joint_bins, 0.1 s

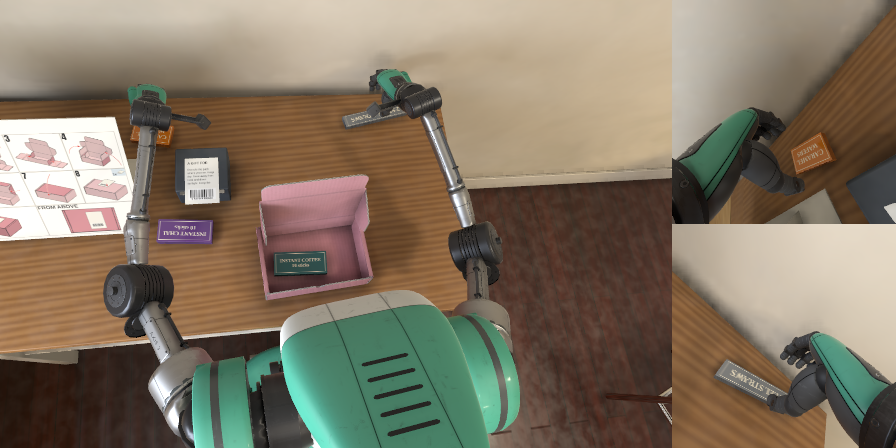R joints 70 27 -33 67 37 -65 10, 748 -238 88, 14 1 -99, 98 12 14, 57, tips 15 11 124, 21 83 126, 4 83 125, -13 83 122, -27 86 109. L joints 78 28 -41 59 30 -71 3, 749 315 97, 4 30 -95, -99 11 -1, 79, tips 15 0 124, 21 -93 125, 4 -94 126, -12 -94 122, -28 -95 107. Torso joints 172. Base. Camera 120 126 1105, 29 -18 -94, -19 -97 13

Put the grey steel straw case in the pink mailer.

126 128 128 127 128 130 128 151 128 129 128 128 128 128 128 128 128 128 128 128 128 128 128 127 127 128 127 127 130 128 210 128 128 128 128 128 128 128 128 128 128 128 128 128 128 128 128 128 128 128
